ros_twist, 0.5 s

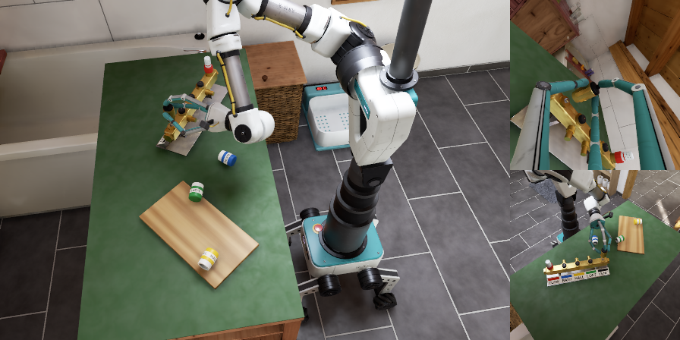R 584 -203 1034, 85 -51 -12, -39 -77 50, 26, tips 0 -21 198, 12 7 198, -21 12 199. Base. Camera 446 681 1891, -8 -58 -81, -99 15 -1

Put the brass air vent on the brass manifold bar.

twist: {linear: {x: 0.001, y: -0.001, z: 0.000}, angular: {x: 0.01, y: 0.00, z: -0.01}}
gripper: {position: 0.011}
thumb: {thumb_x: 0.000, thumb_y: 0.000, thumb_z: 0.000}
index: {index_x: 0.000, index_y: 0.000, index_z: 0.000}
middle: {middle_x: 0.000, middle_y: 0.000, middle_z: 0.000}
cmd_vel: {linear: {x: 0.000, y: 0.000}, angular: {z: 0.000}}
